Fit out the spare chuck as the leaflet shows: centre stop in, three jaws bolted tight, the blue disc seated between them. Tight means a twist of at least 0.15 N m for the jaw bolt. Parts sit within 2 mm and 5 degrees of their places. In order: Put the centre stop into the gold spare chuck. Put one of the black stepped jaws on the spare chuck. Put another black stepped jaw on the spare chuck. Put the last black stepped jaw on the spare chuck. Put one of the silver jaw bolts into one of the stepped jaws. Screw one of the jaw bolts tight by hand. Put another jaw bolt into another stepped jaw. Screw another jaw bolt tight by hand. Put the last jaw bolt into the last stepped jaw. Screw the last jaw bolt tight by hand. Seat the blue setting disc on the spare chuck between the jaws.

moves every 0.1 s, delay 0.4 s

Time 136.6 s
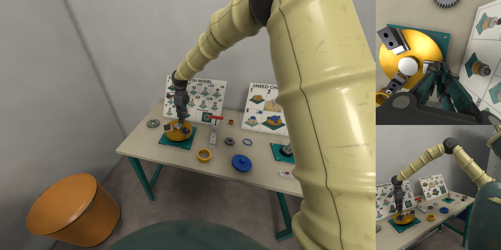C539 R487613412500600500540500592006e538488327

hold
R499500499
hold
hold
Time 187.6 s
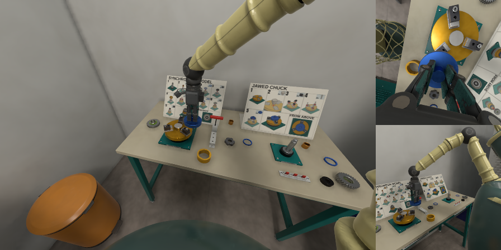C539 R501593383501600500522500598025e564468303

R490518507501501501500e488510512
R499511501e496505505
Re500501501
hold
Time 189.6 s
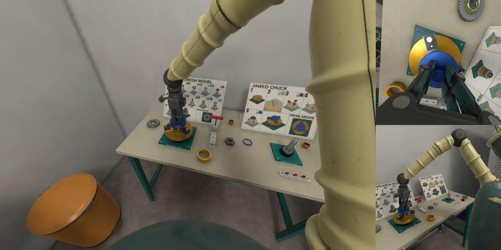C539 R482606394503599510525490596025e539475313

R499499498497500501500e509504507
R500500500494500502500e515509513
R502502503493500502500
R502504503494500502500
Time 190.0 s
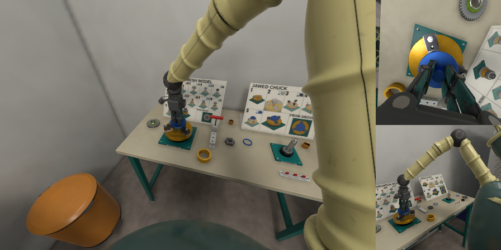C539 R482607394503599510525489596025e539475313

R500504501
R500504500499500500500
R500502500
hold
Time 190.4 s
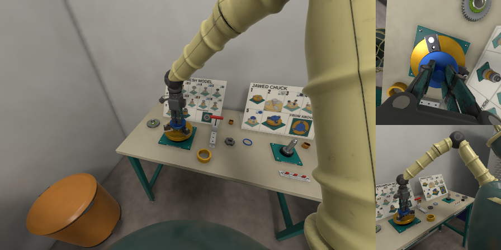C539 R482607394501600503525497597025e543478317

hold
R500502500500500500517
R500501500
R500500500
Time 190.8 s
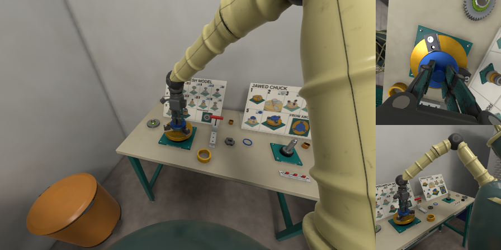C539 R482609395500600500525500597025e545480320

hold
hold
hold
hold
R500485500500500500518e505495495
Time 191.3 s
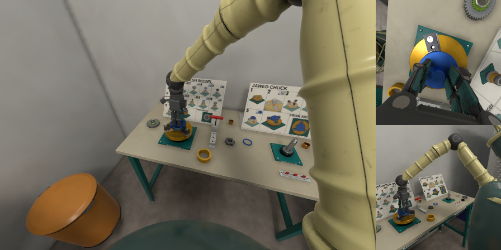C539 R482609395500600500525500597042e545480320

R500469499500500500540e509489488
R502456493501500500540e512482480
R505452486500500500524e514479474
R508452481e517477470
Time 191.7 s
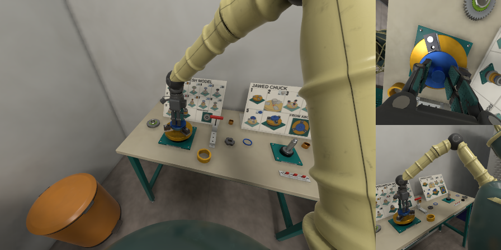C539 R482609394500600500525500597042e545480320

R509457479e517479470
R507469483e513485478
R505482489e508492487
R502493496e503497494
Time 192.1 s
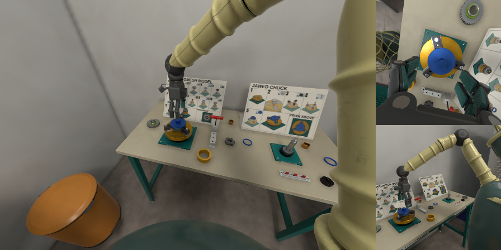C539 R484590391499600500526500597090e550473312

R500498499e501500499
Re500500501
hold
hold
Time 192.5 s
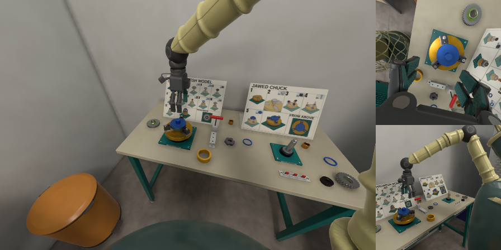C539 R487578384499600501525500597090e555466301

hold
hold
hold
hold
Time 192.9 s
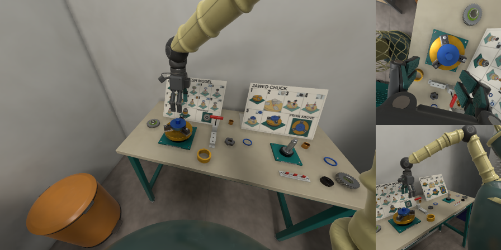C539 R487578384500600500525500597090e555466301

hold
hold
hold
hold
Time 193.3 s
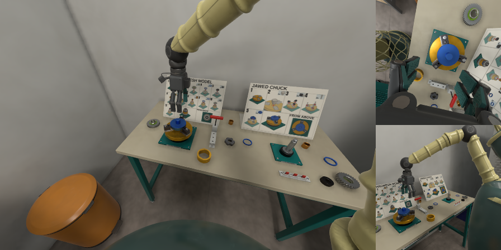C539 R487578384500600500525500597090e555466301

hold
hold
hold
hold
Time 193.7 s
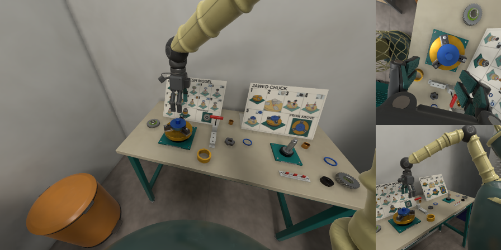C539 R487578384500600500525500597090e555466301

done
